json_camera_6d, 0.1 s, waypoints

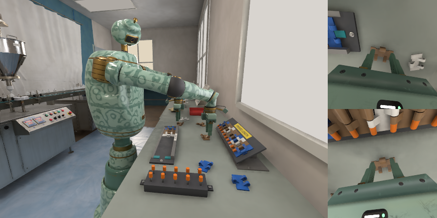R 265 135 900, 2 98 22, -4 22 -97, 42. L 109 74 1161, 1 98 21, 32 -20 92, 42. Base. Camera 365, -2 -98 -21
{"right": {"position": [0.265, 0.135, 0.900], "rotation": [0.999, -0.007, -0.042, -0.040, 0.221, -0.974], "gripper": 0.042}, "left": {"position": [0.109, 0.074, 1.161], "rotation": [-0.947, -0.056, 0.316, 0.321, -0.205, 0.925], "gripper": 0.042}, "base": [0.000, 0.000, 0.000]}

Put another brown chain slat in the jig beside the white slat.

{"right": {"position": [0.263, 0.139, 0.901], "rotation": [0.999, -0.007, -0.042, -0.040, 0.221, -0.974], "gripper": 0.042}, "left": {"position": [0.110, 0.073, 1.160], "rotation": [-0.948, -0.055, 0.313, 0.317, -0.208, 0.925], "gripper": 0.042}, "base": [0.000, 0.000, 0.000]}
